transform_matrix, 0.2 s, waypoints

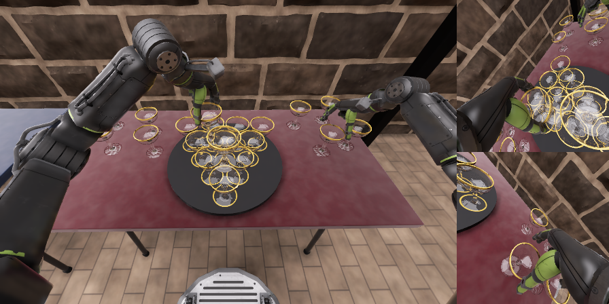R 608 -398 119, 0 1 -100, 93 35 0, 96, tips 15 -13 123, 24 106 124, 6 106 126, -10 41 66, -21 39 59. L 528 62 243, 0 -1 -100, -91 41 0, 82, tips 15 0 126, 24 -97 126, 6 -96 126, -10 -43 56, -22 -42 51. Base. Head 0 48. Camera 102 -1 545, 67 0 -75, 0 -100 0
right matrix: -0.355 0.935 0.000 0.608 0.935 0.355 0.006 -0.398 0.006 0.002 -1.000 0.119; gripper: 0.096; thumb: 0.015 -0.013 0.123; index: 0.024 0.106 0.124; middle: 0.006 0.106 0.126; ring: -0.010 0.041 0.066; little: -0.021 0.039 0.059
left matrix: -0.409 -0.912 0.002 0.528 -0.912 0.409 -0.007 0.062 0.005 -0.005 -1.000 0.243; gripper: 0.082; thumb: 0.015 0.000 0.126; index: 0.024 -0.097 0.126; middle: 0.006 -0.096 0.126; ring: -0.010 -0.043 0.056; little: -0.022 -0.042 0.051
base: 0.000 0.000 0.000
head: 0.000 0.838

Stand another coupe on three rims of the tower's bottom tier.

right matrix: -0.354 0.935 -0.001 0.608 0.935 0.354 0.006 -0.397 0.006 0.002 -1.000 0.119; index: 0.024 0.106 0.125
left matrix: -0.409 -0.912 0.002 0.529 -0.912 0.409 -0.007 0.062 0.005 -0.004 -1.000 0.244; gripper: 0.067; thumb: 0.014 -0.011 0.127; index: 0.023 -0.090 0.127; middle: 0.006 -0.092 0.126
head: -0.008 0.855
